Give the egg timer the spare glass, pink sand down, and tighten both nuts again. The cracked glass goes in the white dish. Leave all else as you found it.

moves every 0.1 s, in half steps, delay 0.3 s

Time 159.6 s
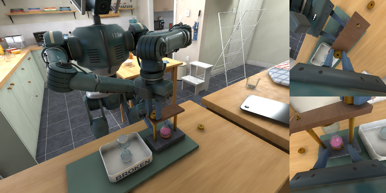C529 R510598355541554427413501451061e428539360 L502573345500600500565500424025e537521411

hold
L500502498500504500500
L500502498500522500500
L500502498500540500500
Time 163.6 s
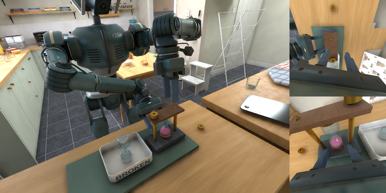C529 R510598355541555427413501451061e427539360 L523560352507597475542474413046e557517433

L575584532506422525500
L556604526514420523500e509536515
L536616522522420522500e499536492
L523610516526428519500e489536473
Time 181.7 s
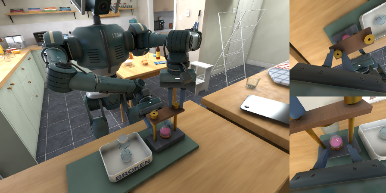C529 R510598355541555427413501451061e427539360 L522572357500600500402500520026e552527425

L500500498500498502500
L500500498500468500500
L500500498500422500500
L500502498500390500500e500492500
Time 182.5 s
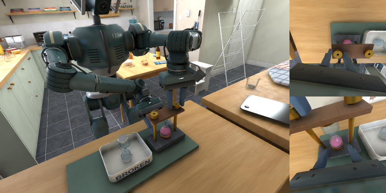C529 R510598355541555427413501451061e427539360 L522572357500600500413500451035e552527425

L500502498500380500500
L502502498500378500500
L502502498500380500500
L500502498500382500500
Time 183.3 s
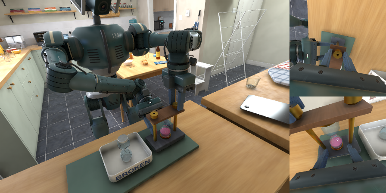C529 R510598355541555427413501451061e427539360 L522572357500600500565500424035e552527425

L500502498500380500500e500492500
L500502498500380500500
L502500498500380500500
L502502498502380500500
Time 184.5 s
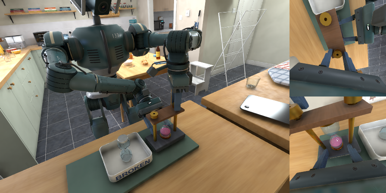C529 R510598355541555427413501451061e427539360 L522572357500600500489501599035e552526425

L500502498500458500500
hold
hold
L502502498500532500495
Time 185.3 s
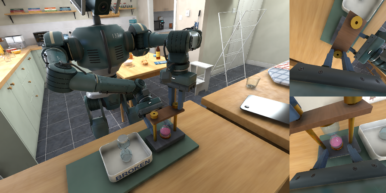C529 R510598355541555427413501451061e427539360 L522572356500600500436500577026e552526425

L502502498500620500500
L502502500500620500500
L502502500500620500500
L502502500500622502500e502494502
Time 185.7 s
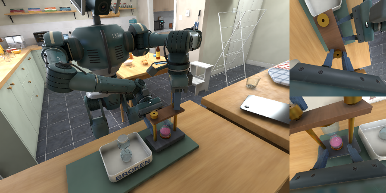C529 R510598355541555427413501451061e427539360 L522572356500600500518500598026e552527425

L502502500500620502500
L502502500500618500500
L502502500500620500500
L502502500500622500500
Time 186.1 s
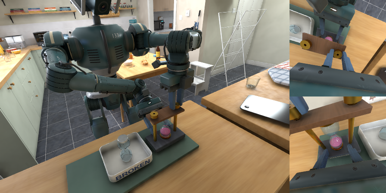C529 R509598355541555427413501451061e427539360 L522572356500600500588500548026e552526425

L502502500500620500500
L502502500500620500500
L502502500500622500500
L502502500500622500500
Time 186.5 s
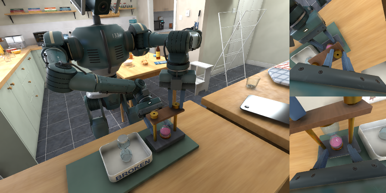C529 R510598355541555427413501451061e427539360 L522572356500600500588500453026e552526425

L502502500500620500500
L502502500500620500500
L502502498500620500500
L502502498500622500500
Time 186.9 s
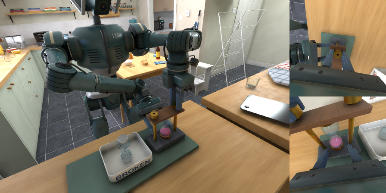C529 R510598355541555427413501451061e427539360 L522572356500600500519500402026e552527425

L502502498500620500500
L502502498500620502500
L502502498500620502500
L502502498500620500500
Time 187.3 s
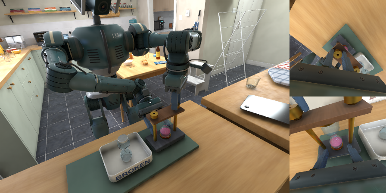C529 R510598355541555427413501451061e427539360 L522572356500600500436500423026e552527425

L502502498500620500500
L502502498500590500500
L502502498500542500500
hold
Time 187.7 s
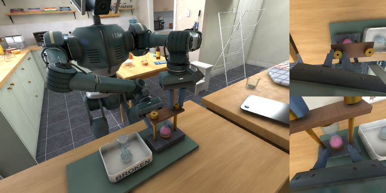C529 R510598355541555427413501451061e427539360 L522572357500600500401500490026e552527425

hold
L502502498500500500510
L502502498500500500509
hold
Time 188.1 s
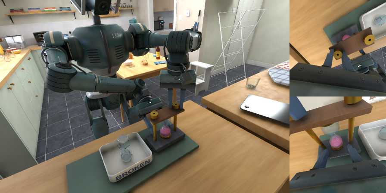C529 R510598355541555427413501451061e427539360 L522572357500600500402500519026e552527425

L500500498
L500500498500488500500
L500500498500446500500
L500502500500404500500
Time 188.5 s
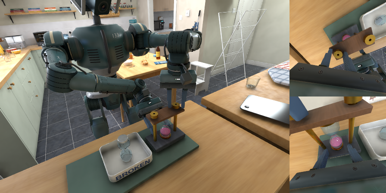C529 R510598355541555427413501451061e427539360 L522572356500600500402500519035e552527425

L500502500500384500500
L502502498500380500500e500492500
L500502498500380500500
L500500498500380500500
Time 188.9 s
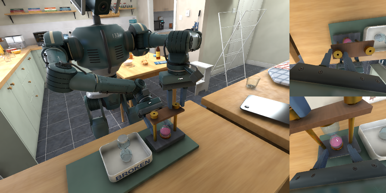C529 R510598355541555427413501451061e427539360 L522572357500600500408500461035e552528425

L502500498502380500500
L502502498502380500500
L500502498500380500500
L500502498500380500500
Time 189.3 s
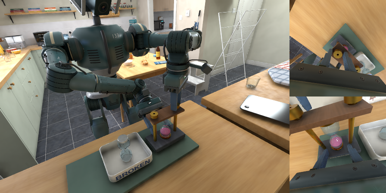C529 R510598355541555427413501451061e427539360 L522572356500600500461500408035e552527425

L502502500500382500500
L502502500500382500500
L500500498500378500500
L500500498500378500500
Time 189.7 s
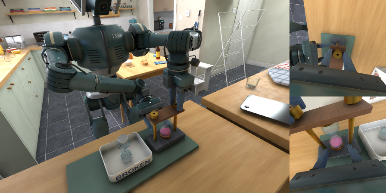C529 R510598355541555427413501451061e427539360 L522572357500600500556500417035e552527425

L500502498502380500500
L502502498502380500500
L500502498500382500500
L500502498500380498500
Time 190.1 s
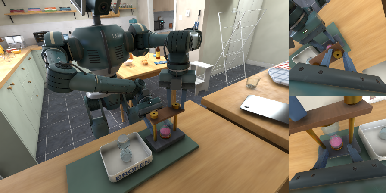C529 R510598355541555427413501451061e427539360 L522572357500600500598500481035e552527425

L502502498502380500500e500494500
L502500498502380500500
L502500498500380500500
L500502500500380498500
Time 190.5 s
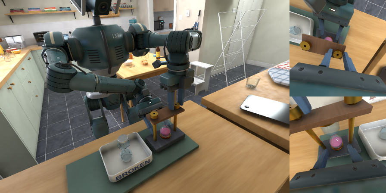C529 R510598355541555427413501451061e427539360 L522572357500600500577500564035e552527425

L500502500500378500500
L500502498500382500500
L502502498502380500500
L500502498502390500487
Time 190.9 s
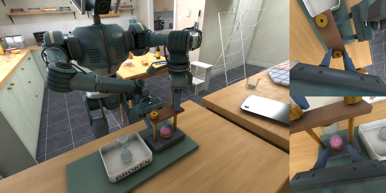C529 R510598355541555427413501451061e428539360 L522572357500600499488501599035e552526425

L500502498500434500500
L500500498500476500500
hold
L502500498500512500500
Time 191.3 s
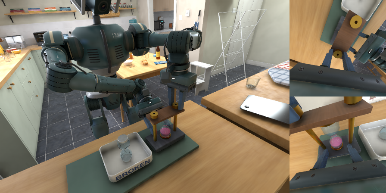C529 R510598355541555427413501451061e428539360 L522572357500600500426500567026e552526425

L502500498500554500495
L502500498500596500500
L502500498500616500500
L500500498500622500500
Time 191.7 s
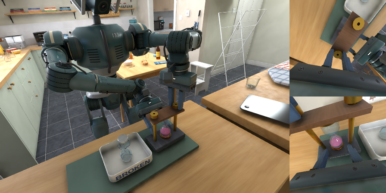C529 R510598355541555427413501451061e428539360 L522572356500600500437500577026e552526425

L500500498500622502500
L502502498500620502500
L502502500500620500500
L502502500500620500500
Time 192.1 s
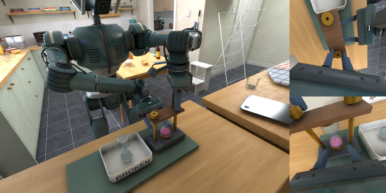C529 R510598355541555427413501451061e428539360 L522572356500600500518500598026e552527425

L502502500500620500500
L502502500500620500500
L502502500500620502500
L502502500500620502500
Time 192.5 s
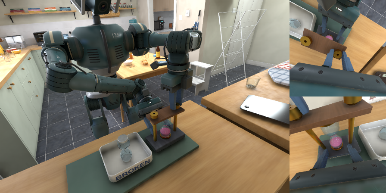C529 R510598355541555427413501451061e427539360 L522572356500600500588500548026e552527425

L502502500500622500500
L502502500500620500500
L502502500500620500500
L502502500500622500500
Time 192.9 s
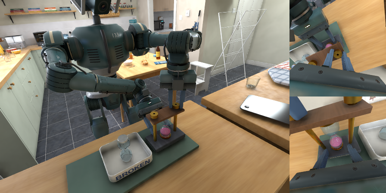C529 R510598355541555427413501451061e428539360 L522572356500600500596500474026e552527425

L502502500500622500500
L502502500500622500500
L502502498500622500500
L502502498500620500500
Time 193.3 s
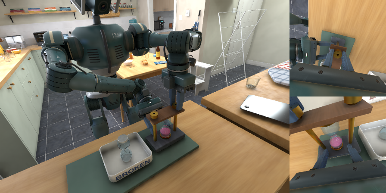C529 R510598355541555427413501451061e428539360 L522572356500600500530500405026e552528425

L502502498500620500500
L502502498500620500500
L502502498500620500500
L502502498500620502500
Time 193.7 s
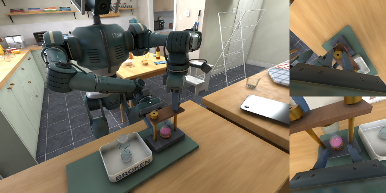C529 R510598355541555427413501451061e428539360 L522572356500600500454500411026e552528425

L502502498500618502500
L502502498500610500500
L502502498500566500500
L502502498500522500500
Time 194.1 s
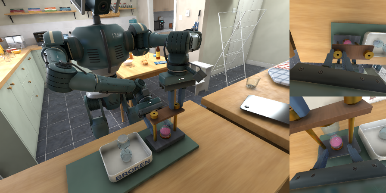C529 R510598355541555427413501451061e428539360 L522572356500600500402500479026e552528425

L502502498500504500500
hold
hold
L502502498500500500510
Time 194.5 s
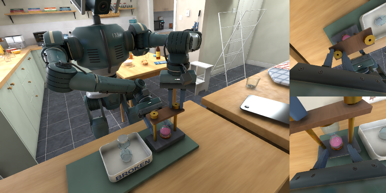C529 R510598355541555427413501451061e428539360 L522572356500600500402500519026e552528425

L502500498500500500509
hold
hold
L500502500500488500500
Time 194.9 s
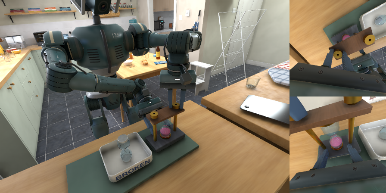C529 R510598355541555427413501451061e428539360 L522572356500600500402500520036e552528425

Re500506500 L500502498500448500500e502492502
L500502498500408500500
L500500498500390500500
L500500500500388500500
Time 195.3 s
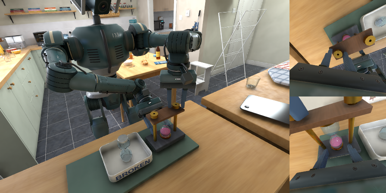C529 R510598355541555427413501451061e428539360 L522572357500600500400500504035e552527425

L502502500502386500500
L502502498502384500500
L500502498500386500500
L500500498500386500500
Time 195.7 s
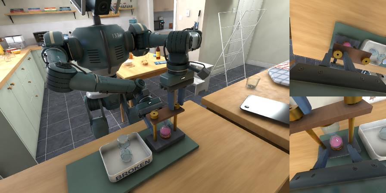C529 R510598355541555427413501451061e428539360 L522572357500600500422500437035e552527425

L500500498500386500500
L500502498500386500500
L500502498500388500500
L502502498500386500500
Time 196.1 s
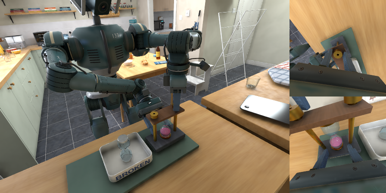C529 R510598355541555427413501451061e428539360 L522572357500600500506500400035e552527425

L502502498500388500500
L502502500502386500500
L500500500502388500500
L500502498500386500500e500492500
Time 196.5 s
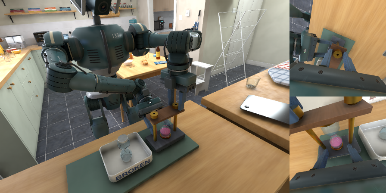C529 R510598355541555427413501451061e428539360 L522572356500600500578500437035e552527425

L500502498500388500500
L502500498500384500500
L502502498502386500500
L502502498502398500482
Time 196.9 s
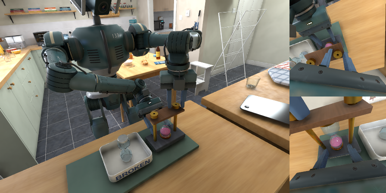C529 R510598355541555427413501451061e428539360 L522572357500600500599500516035e552526425

L500502498500438500500
hold
hold
L502502500500512500500
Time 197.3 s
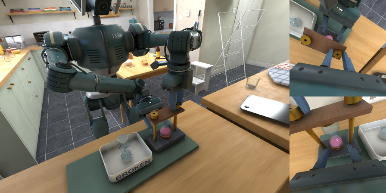C529 R510598355541555427413501451061e428539360 L522572356499600500567501575026e552526425

L502502500500554500500
L502502500500598500500
L502502500500618500500
L502502500500622500500
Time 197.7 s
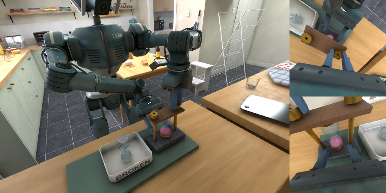C529 R510598355541555427413501451061e428539360 L522572356500600499571501570025e552526425

L502502500500622500500
L502502500500624500500
L502502500500622500500
L502502500500612500500
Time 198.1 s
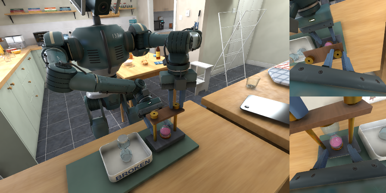C529 R510598355541555427413501451061e428539360 L522572356500600500598500481025e552527425

L502502500500568500500
hold
hold
L502502500500504500500
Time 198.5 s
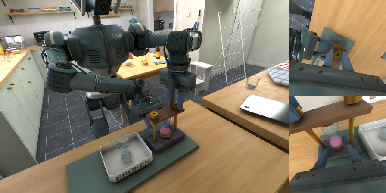C529 R510598355541555427413501451061e428539360 L522572356500600500561500420025e552527425

L502502500500520500500
L502502500500536500500
L502502500500544500500
L502502500500546500500
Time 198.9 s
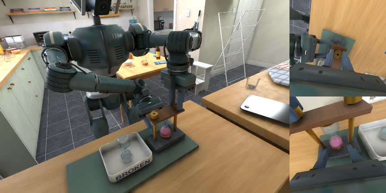C529 R510598355541555427413501451061e428539360 L522572356500600500554500416025e552527425

L502502500500546500500
L502502498500546500500
L502502498500546500500
L502502498500546500500
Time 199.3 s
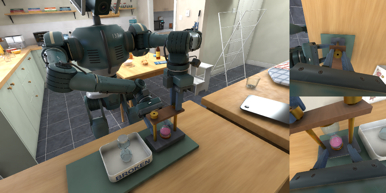C529 R510598355541555427413501451061e428539360 L522572356500600500524500403025e552527425

L502502498500546500500
L502502498500544500500
L502502498500544500500
L502502500500544500500
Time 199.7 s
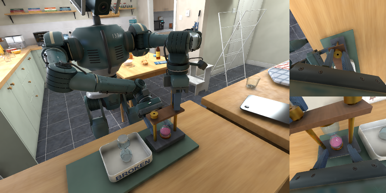C529 R510598355541555427413501451061e428539360 L522572356500600500490500400025e552527425

R500502498500500500500 L500502498500488500500
hold
hold
hold
